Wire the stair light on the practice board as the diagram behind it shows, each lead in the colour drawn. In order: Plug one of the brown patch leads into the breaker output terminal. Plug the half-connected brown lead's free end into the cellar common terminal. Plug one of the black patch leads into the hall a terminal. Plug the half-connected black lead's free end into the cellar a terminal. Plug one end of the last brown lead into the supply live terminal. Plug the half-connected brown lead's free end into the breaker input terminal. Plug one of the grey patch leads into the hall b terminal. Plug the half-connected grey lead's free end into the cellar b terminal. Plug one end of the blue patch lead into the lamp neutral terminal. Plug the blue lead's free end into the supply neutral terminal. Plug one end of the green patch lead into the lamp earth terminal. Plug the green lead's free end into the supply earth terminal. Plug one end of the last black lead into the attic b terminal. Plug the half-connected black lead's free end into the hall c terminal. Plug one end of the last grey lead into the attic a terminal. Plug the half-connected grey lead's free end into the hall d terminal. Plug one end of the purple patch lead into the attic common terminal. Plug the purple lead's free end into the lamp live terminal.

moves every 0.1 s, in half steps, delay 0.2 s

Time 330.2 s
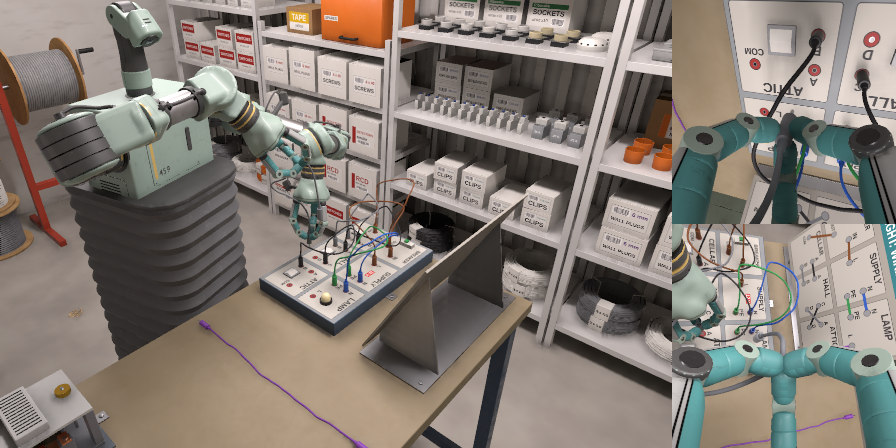C530 R482615496563574522532501405000t500491634i506503634m494503634e403572428 L483675527492596473518528594008t500513644i510494644m491496643e497641607

R491580480 L498556504
R494548490 L498538502
R498520500 L498518502
L498506502
hold
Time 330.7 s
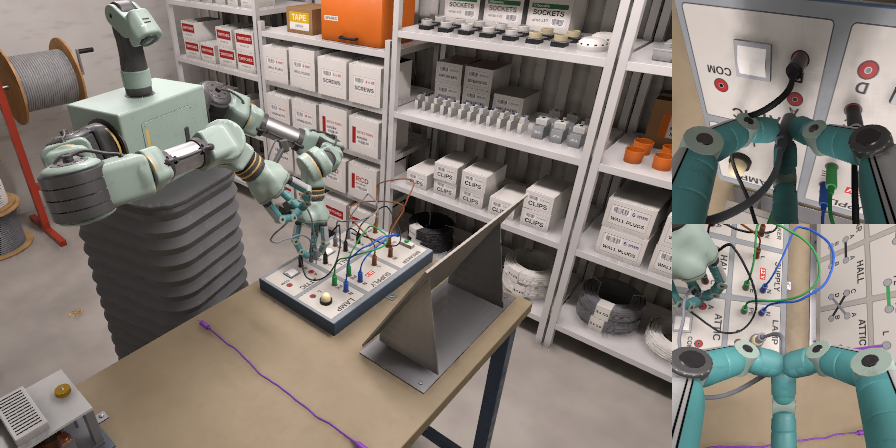C530 R481636492558577527542500409000t500491634i506503634m494503634e402587422 L484689529495596474513526596008t500513644i510494644m490496643e493649612

hold
hold
hold
hold
R496496500 L498496500
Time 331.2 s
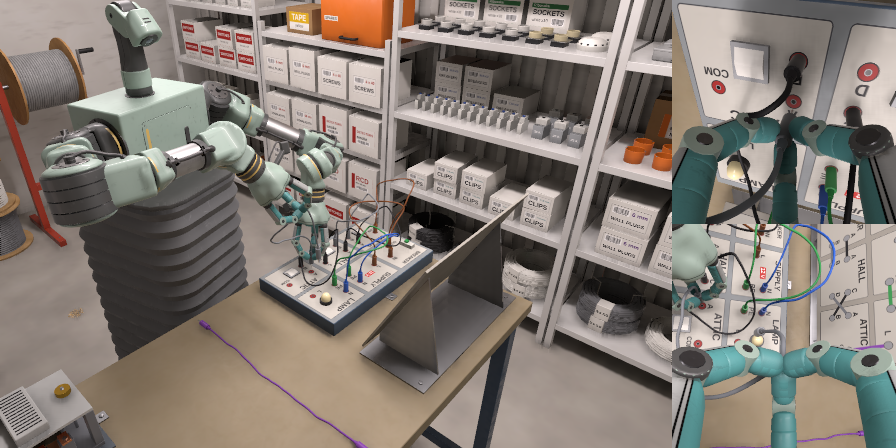C530 R481636492558577527542500409000t500491634i506503634m494503634e402588422 L483690529495596474513526596008t500513644i510494644m490496643e492650612

hold
hold
hold
hold
hold
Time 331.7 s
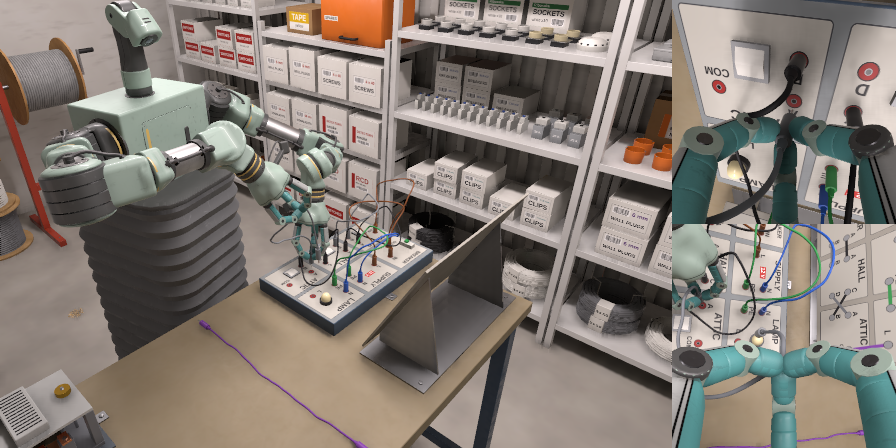C530 R481636492558577527542500409000t500491634i506503634m494503634e402587422 L483690529495596474513526596008t500513644i510494644m490496643e492650612

hold
hold
hold
hold
hold
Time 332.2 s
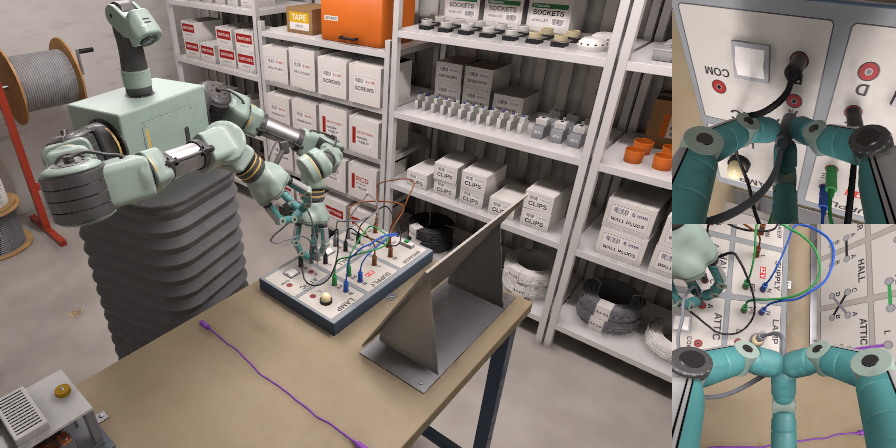C530 R481636492558577527542500409000t500491634i506503634m494503634e402587422 L483690529495596474513526596008t500513644i510494644m490496643e492650612

hold
hold
hold
hold
hold
